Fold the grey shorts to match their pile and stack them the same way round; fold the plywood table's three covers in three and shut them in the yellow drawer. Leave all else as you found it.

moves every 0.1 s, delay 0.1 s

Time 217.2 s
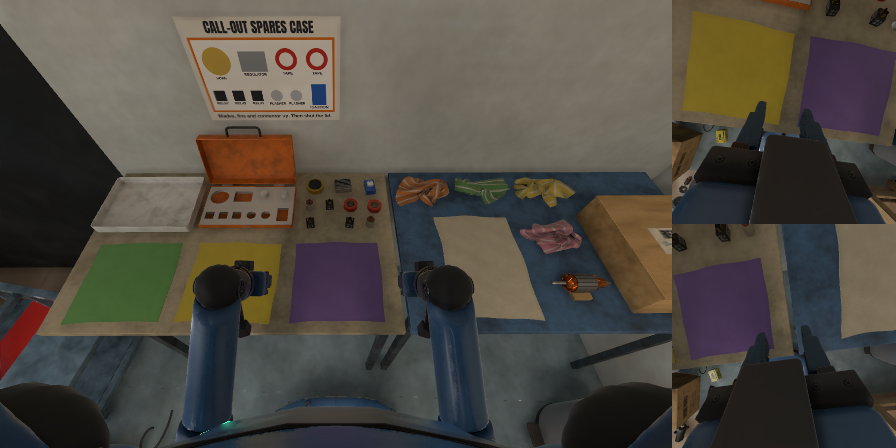C554 R544669331500589546600498505048e554653233 L451670331501589546600501496050e443653233 E500554

R497507499498492498500 L504506498498508502500
R497508498498490498500 L505507499498509502500
R496508498497489498500 L505508498497511502500
R495509498497488497497 L505509498497512503500
R495510499497487497500 L506511498497513503500
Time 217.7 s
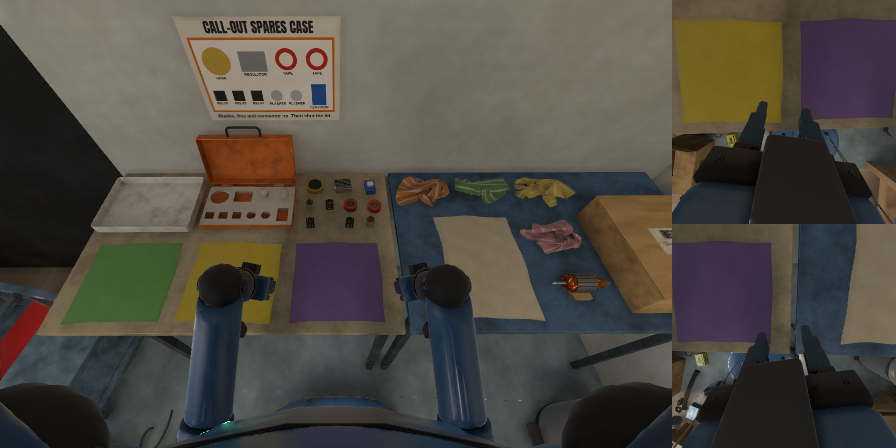C554 R543674330496591541597495522048e554654234 L453673330505591541598505479047e443654233 E500554

R495511498496486497500 L507511499496514503500
R495511498496485496500 L507511498496515504497
R494512498497485496500 L508512498497516504500
R493513498496484496500 L508513498496516504500
R494512498496483496500 L508512498496516504500
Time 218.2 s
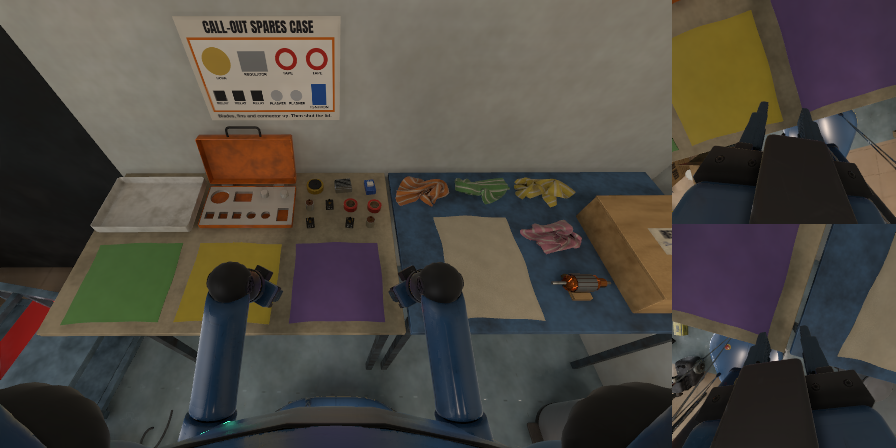C554 R539680329492594533587490549045e554654235 L457680329509594533587509451044e443654235 E500554

R494513498496483496500 L508513497496517504500
R494514497495484496500 L508514497496517504500
R493513498495483496497 L509513498496517504500
R493513498496483496500 L509513498496517504497
R494513497496483496500 L508513498495517504500
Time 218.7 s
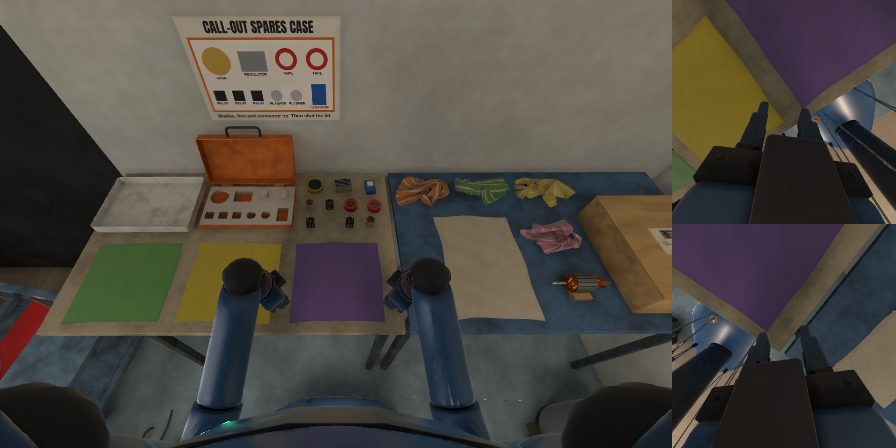C554 R536688328490597522565490576045e554654239 L462688328510597522565510425044e443654239 E500554

R494513497496483496496 L508513498495516504500
R494513498496484496500 L508513498496516504500
R494512498496485496500 L508512497496516504500
R494511498496485496500 L508511497496515504500
R495511498496485497500 L507511498497515504500
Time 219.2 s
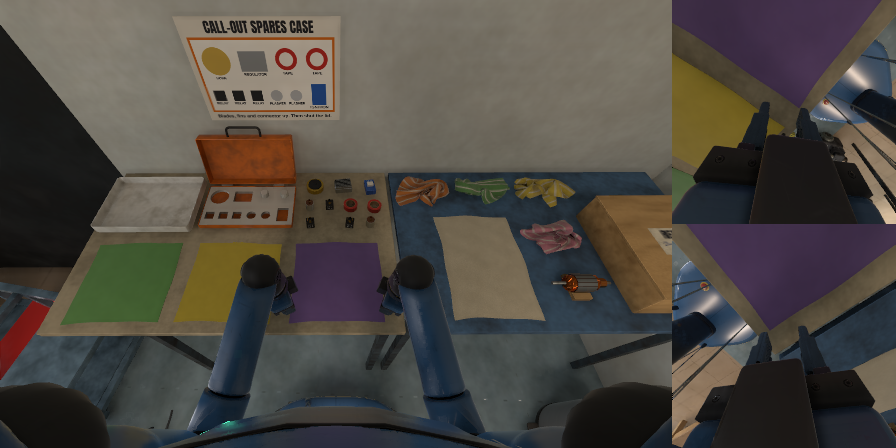C554 R532695326493599511537492593041e553654243 L466695326507599511538507408041e444654244 E500554

R495511498496486497500 L506511498497514503497
R495510498497488497497 L506510498497512503500
R495509499497489497500 L506509499497511503500
R496508499498489497500 L505508499497511502500
R497507498498491498496 L504507498498509502500
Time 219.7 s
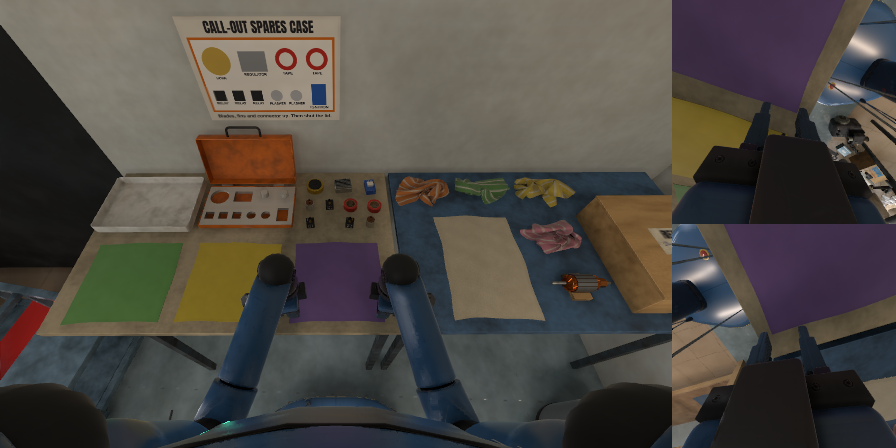C554 R530701326497600503512497599041e552654247 L470701325503600503513503401038e445654248 E500554

R497505498498493499500 L504506499499507502500
R498504499498494499500 L503504499499506501500
R499503500499495499500 L502503499499505501500
R499502500500497499500 L501502499499503501500
L501501500
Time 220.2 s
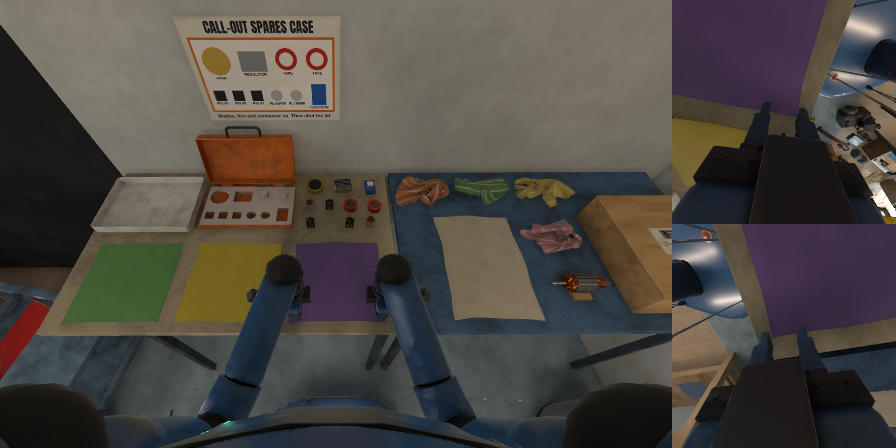C554 R528704325500600500500500600037e552654249 L471704325500600500500500400038e446654250 E500554

hold
hold
R500502500 L499502499
R500505500 L499505499
R500508499 L499508499
R500510499 L498510498
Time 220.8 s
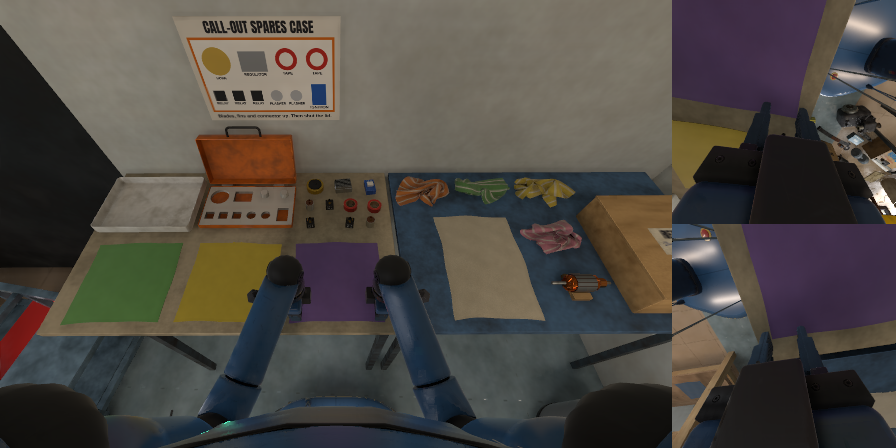C554 R528706325500600500500500600037e552654249 L471706325500600500501500400038e446654249 E500554

R500511499 L498511498
R500510499 L499510499
R500508500 L500508500
R500507500 L500507500
R500505500 L500505500
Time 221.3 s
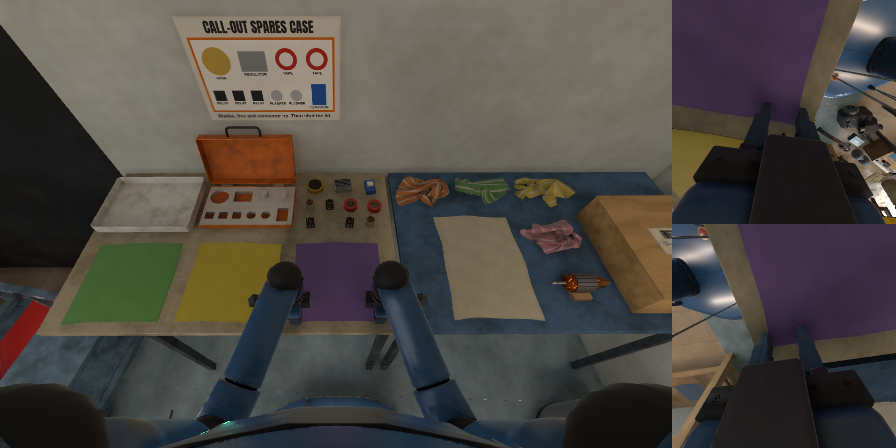C554 R528711325500600500500500600037e552654248 L471711324500600500501500400038e445654249 E500554

R500504500 L500504500
hold
L500502500
hold
hold
R500502500500500500495 L500502500500500500494
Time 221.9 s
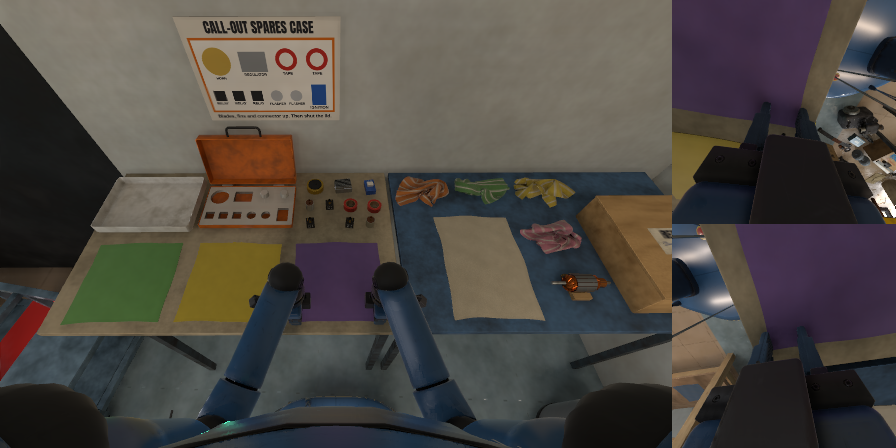C554 R528712325500600500500500600037e552654249 L471712324500600500501500400038e445654249 E500554

hold
hold
hold
hold
hold
R500502501500500500495 L500502501500500500495
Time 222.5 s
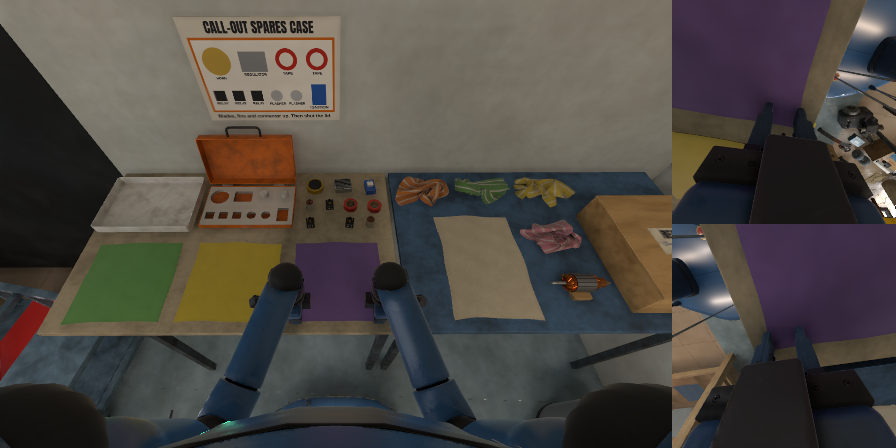C554 R528712325500600500500500600032e552654249 L471712324500600500501500400032e445654249 E500554

R500502502 L500502502
R500502503500500500495 L500502503500500500495
R500502504 L500502504
R500502504500500500495 L500502504500500500496
R500502505 L500502505
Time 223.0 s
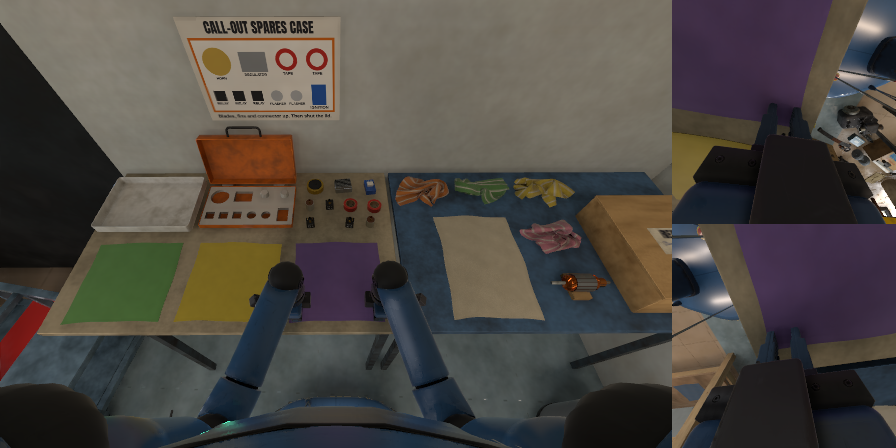C554 R528712326500600500500500600017e552654250 L471712325500600500501500400018e446654250 E500554

R500501504500500500496 L500502505500500500495
R500501505 L500502505
R500501504500500500488 L500502505501500500489
R500501504 L500502505
R500501504 L500502504
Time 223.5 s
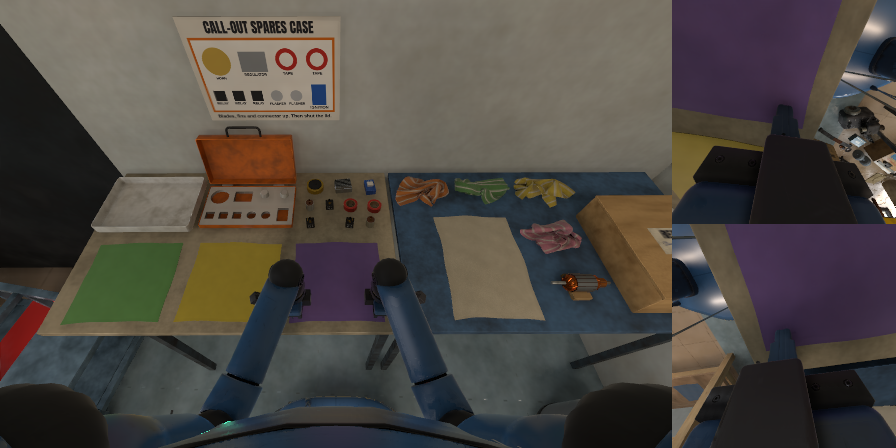C554 R528712327500600499500501600000e551654251 L471712327500600500500500400000e446654251 E500554

R500501506 L500501505
R500501505 L500501505
hold
hold
hold
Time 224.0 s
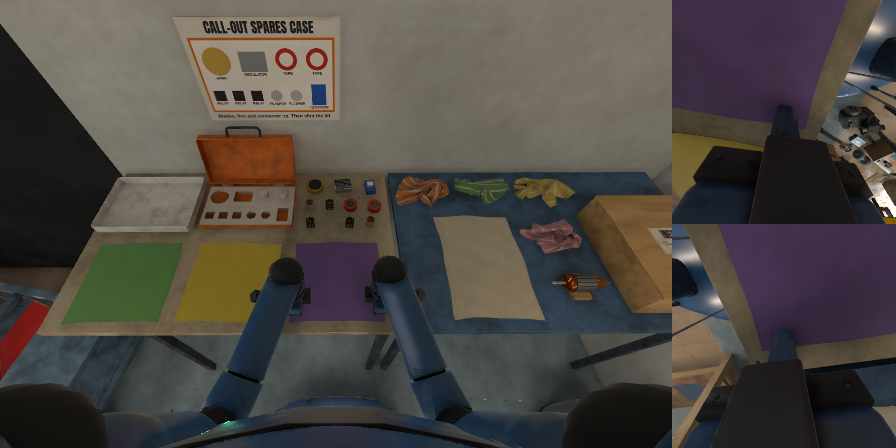C554 R528712329500600499500501600000e551654252 L471712328500600500500500400000e446654252 E500554

hold
R500499500 L500499501
R500497500 L500498501
R500496500 L500496500
R500496499500500500519 L500495499500500500519
R500497499 L500496499
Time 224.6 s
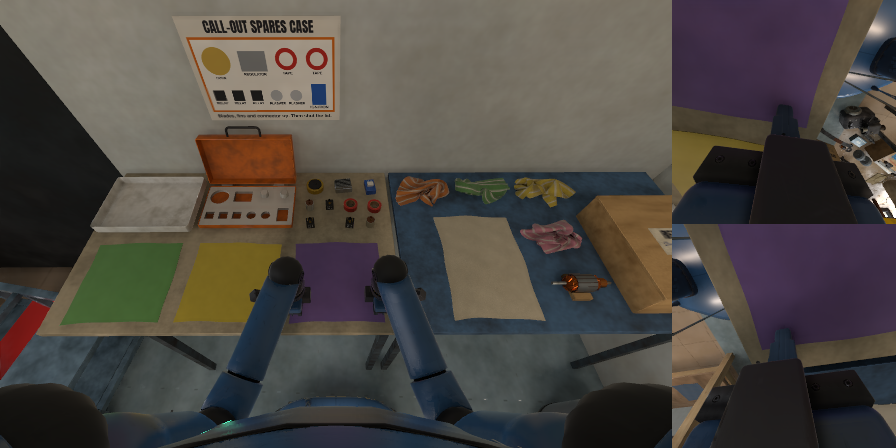C554 R528711328500600500500500600000e551654252 L471711328500600500501500400000e446654251 E500554

R500498499
hold
hold
hold
R500500500500500500520 L500500500500500500520
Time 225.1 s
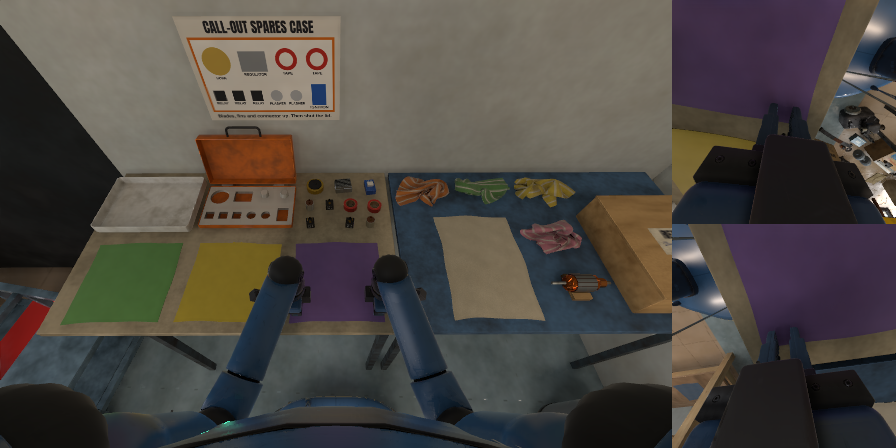C554 R528710328500600500500500600019e551654252 L471710328500600500501500400019e446654251 E500554

hold
R500499501
hold
R500500500500500500519 L500500501500500500519
hold
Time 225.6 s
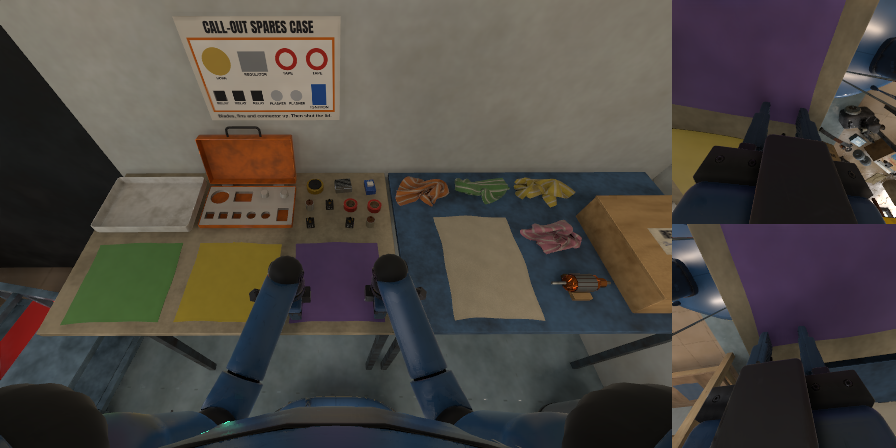C554 R528710329500600500500500600053e551654252 L471711328500600500501500400053e446654252 E500554

hold
hold
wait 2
R500501500
R500502500 L500502500
R500503500 L500504500
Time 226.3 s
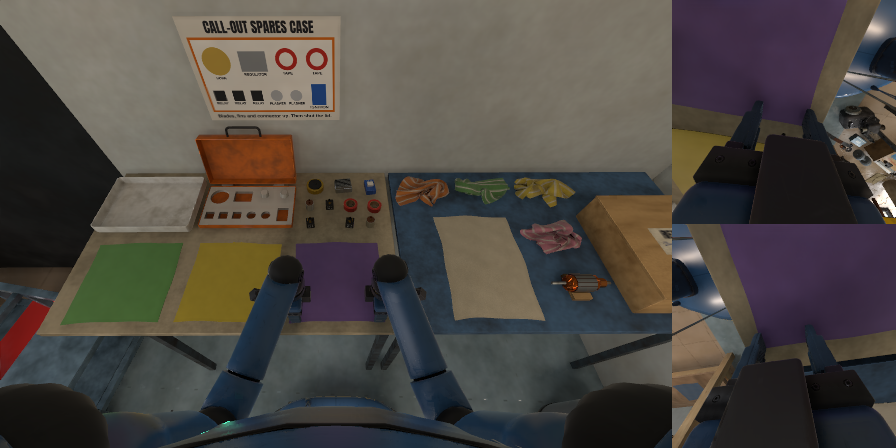C554 R528711329500600500500500600058e551654252 L471711328500600500501500400058e446654252 E500554

R500505500 L500505500
R500505500 L500505500
R500504500 L500504500
R500504500 L500504500
hold
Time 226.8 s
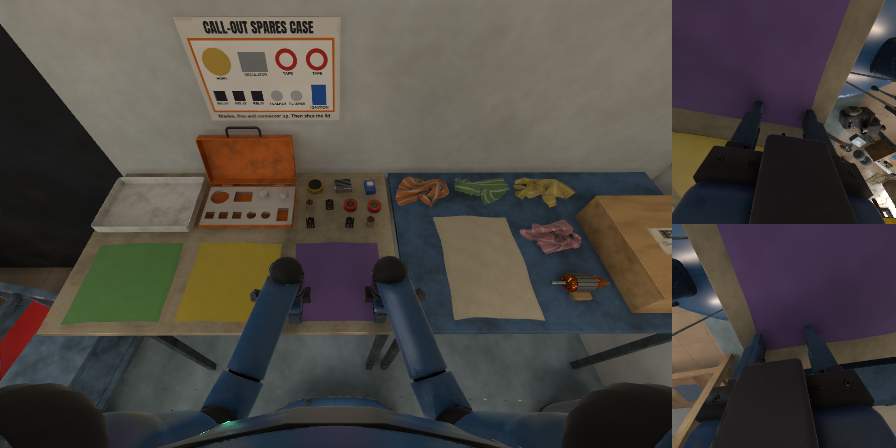C554 R528712329500600500500500600058e551654253 L471712329500600500501500400058e446654253 E500554

hold
R500504500500500500496 L500504500500500500496
hold
hold
hold
hold
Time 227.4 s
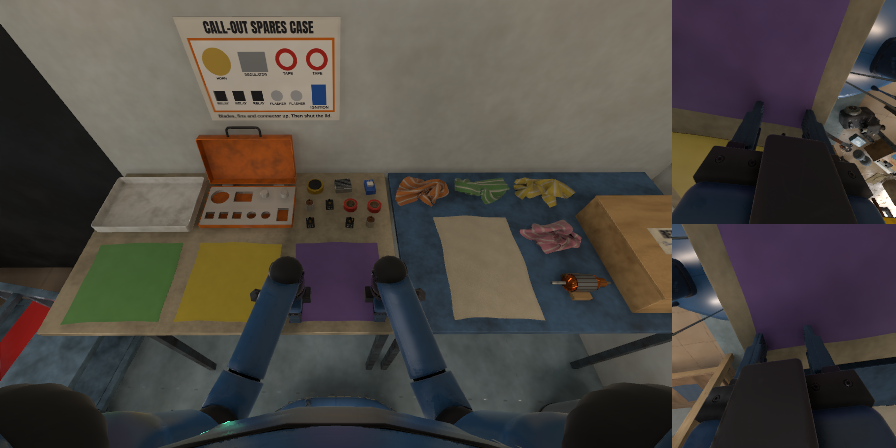C554 R528712329500600500500500600054e551654253 L471712328500600500500500400054e446654253 E500554

hold
R500504500500500500496 L500504501500500500496
R500504501
hold
R500504501500500500496 L500504501500500500496
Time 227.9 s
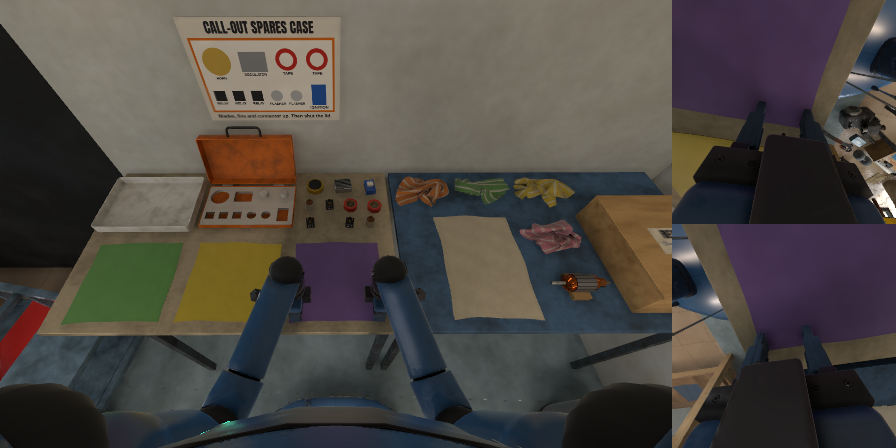C554 R528712329500600500500500600049e551654253 L471712329500600500500500400050e447654253 E500554

hold
R500504502500500500496 L500504501500500500495
L500504502
R500504502
R500504502500500500496 L500504502500500500496
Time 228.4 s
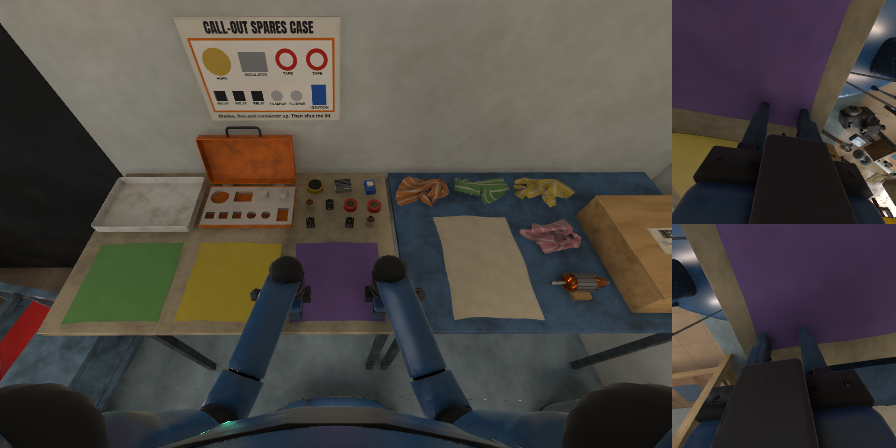C554 R528712330500600500500500600041e551654254 L471712329500600500500500400041e447654253 E500554

L500504503
R500504502500500500496 L500504503500500500496
hold
R500504502 L500504502
hold
R500504502500500500495 L500504502500500500495
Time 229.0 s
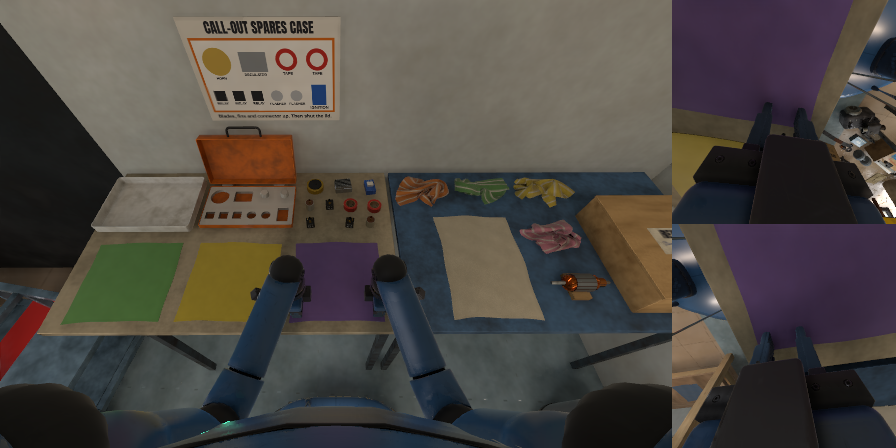C554 R528712330500600500500500600033e551654254 L471712329500600500500500400034e447654254 E500554

hold
R500504502 L500504502
hold
R500504502500500500496 L500504502500500500496
R500504503
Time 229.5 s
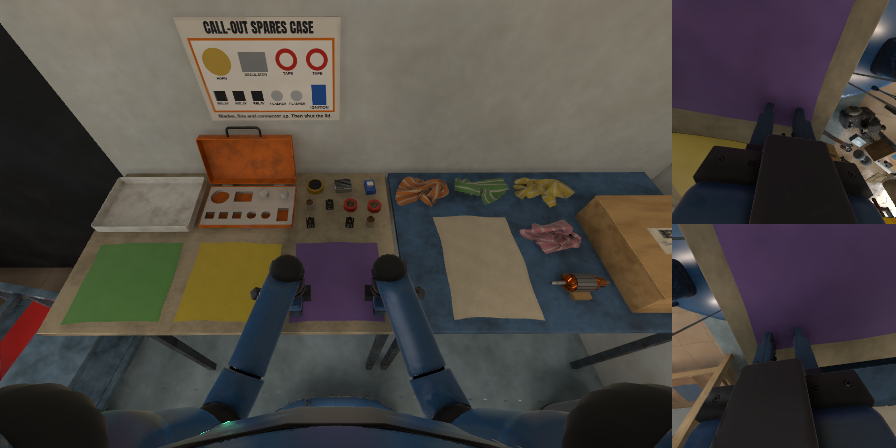C554 R528712330500600500500500600028e551654254 L471712330500600500500500400029e447654254 E500554

R500504503500500500496 L500504502500500500496
hold
R500504503500500500495 L500504503500500500496
hold
L500504503
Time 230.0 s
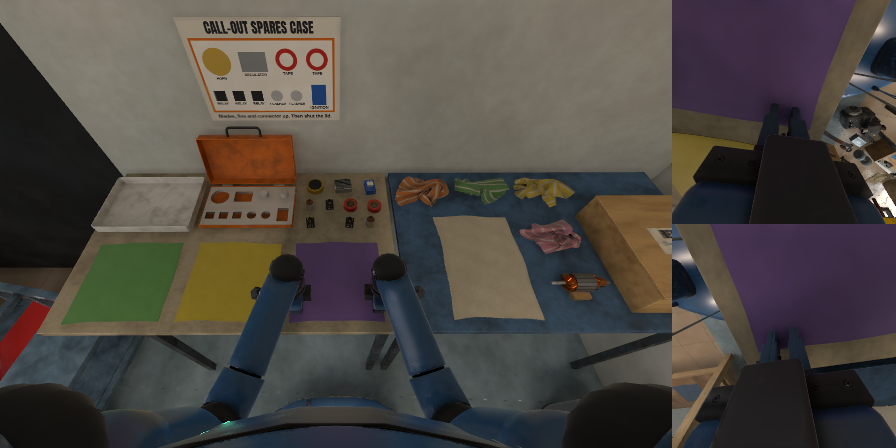C554 R528712331500600500500500600016e550654255 L471712330500600500500500400016e447654255 E500554

R500504503500500500497 L500504503500500500496
hold
L500504503
R500504503500500500488 L500504503500500500488
hold
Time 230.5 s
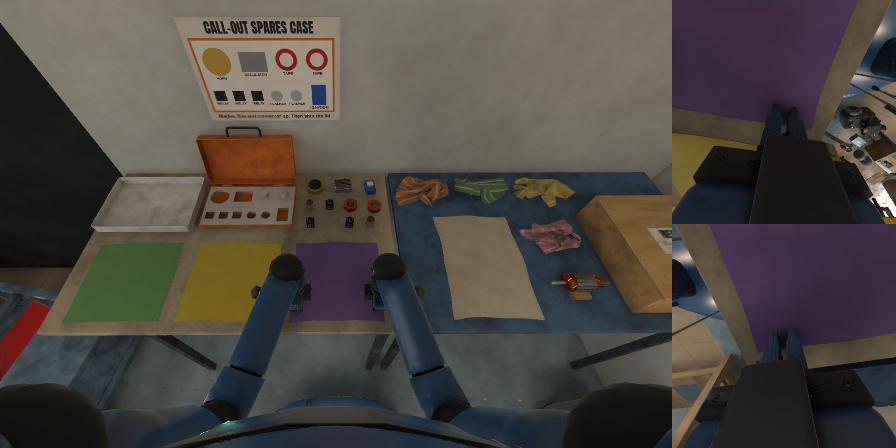C554 R528712331500600500500500600012e550654255 L471712331500600500500500400012e447654255 E500554

R500504503 L500504502
R500504503 L500504503
R500504504
hold
hold
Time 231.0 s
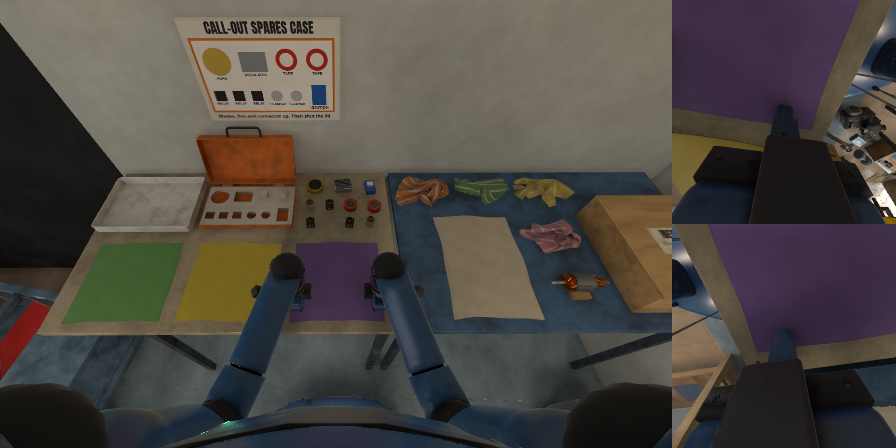C554 R528712332500600500500500600000e550654256 L471712331500600500500500400000e447654256 E500554

L500504503
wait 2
R500502503 L500502503
R500499503 L500499503
R500497502 L500497502
R500495500500500500516 L500495500500500500516
R500496497 L500496497
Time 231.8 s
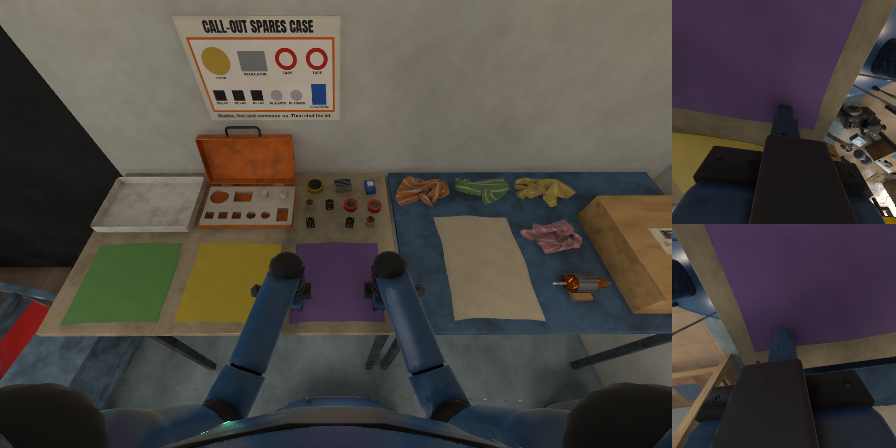C554 R528711331500600499500501600000e550654254 L471711330500600500500500400000e447654254 E500554

R500498496501500500532 L500498496501500500532
R500500497 L500500497
R500500498500500500540 L500500498500500500535
R500500498499500500540 L500500498
R500501498500500500540 L500501498500500500522
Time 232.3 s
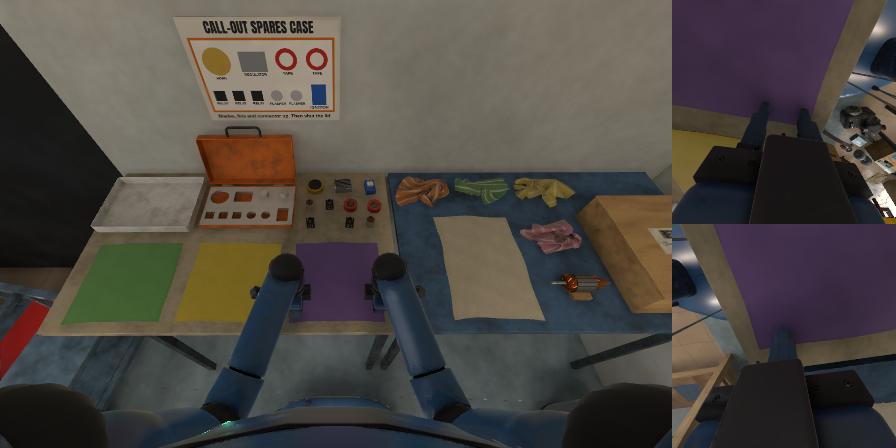C554 R528711330500600500500500600011e551654253 L471711329500600500500500400049e447654253 E500554

R500501499500500500540
R500500499500500500539 L500500498
hold
hold
hold
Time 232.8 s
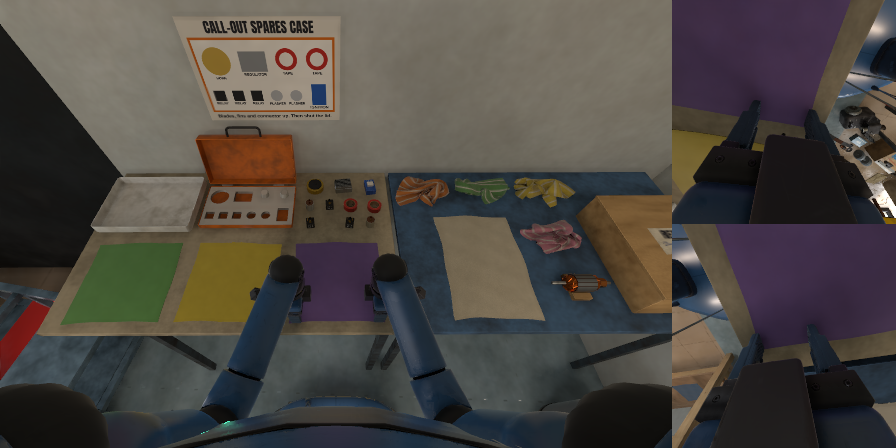C554 R528711330500600500500500600064e551654253 L471711329500600500500500400064e446654252 E500554

hold
hold
R500501499 L500501500
hold
R500501500 L500501500
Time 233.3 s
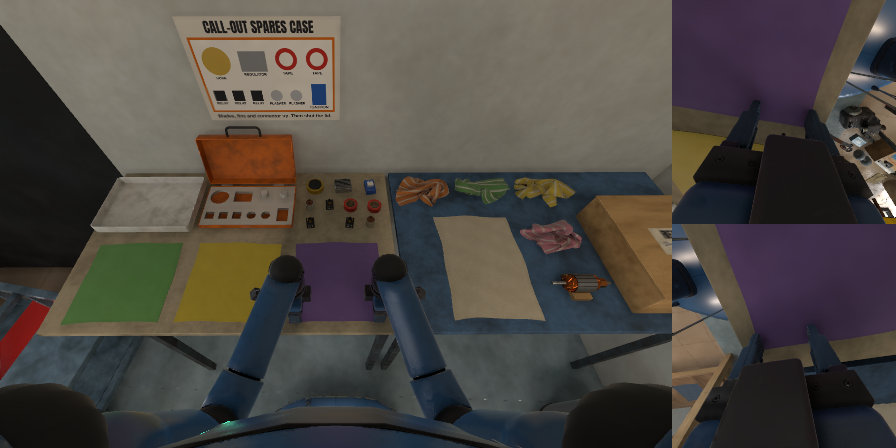C554 R528711329500600500500500600064e551654253 L471711329500600500500500400064e447654252 E500554

R500501500
hold
hold
L500500500
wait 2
R500500501
L499500501
hold
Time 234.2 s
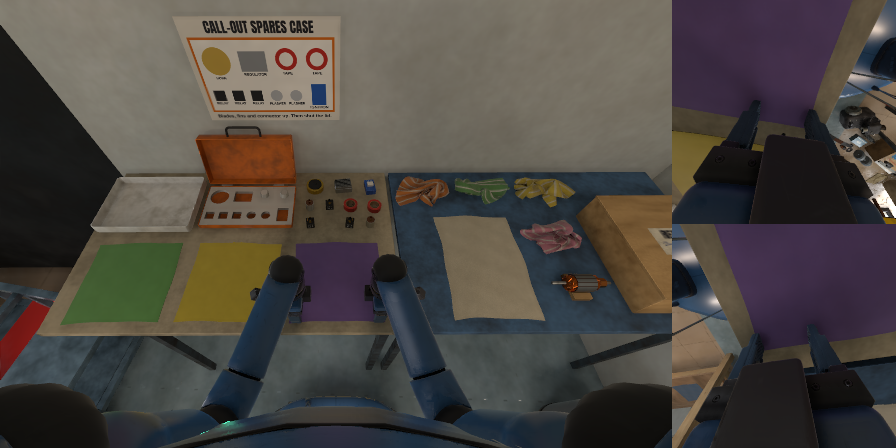C554 R528712329500600500500500600064e551654253 L471712329500600500500500400064e447654252 E500554

L500500500
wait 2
R500501500
L500501500
hold
R500500500
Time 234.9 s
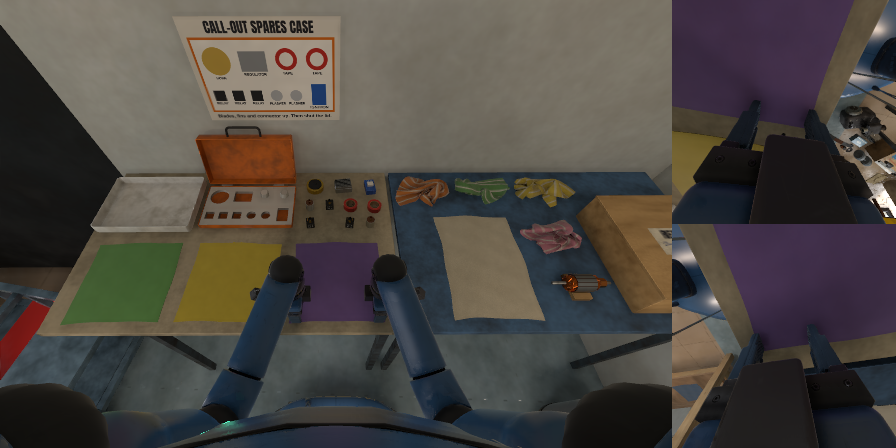C554 R528712330500600500500500600064e551654253 L470712329500600500500500400064e447654253 E500554

hold
hold
L500501500
R500501500
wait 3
L500500499500500500497
hold
R500500499500500500497
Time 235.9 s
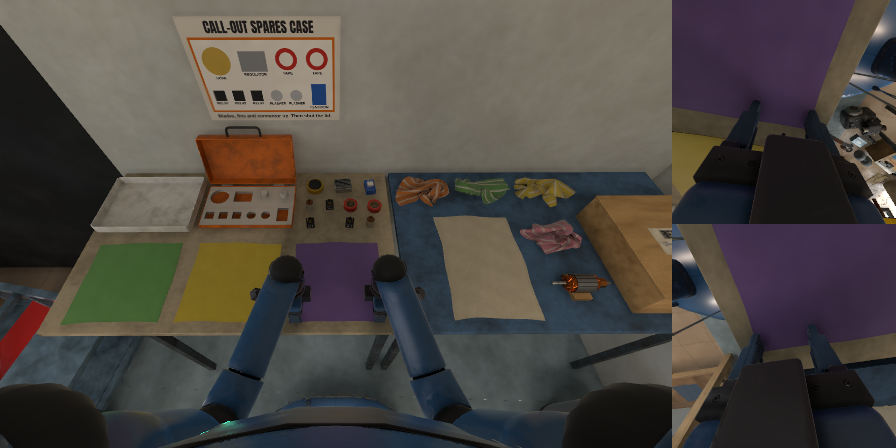C554 R528712330500600500500500600064e551654253 L470712329500600500500500400064e447654253 E500554

L500501500
R500500500500500500494 L500501500500500500497
hold
hold
hold
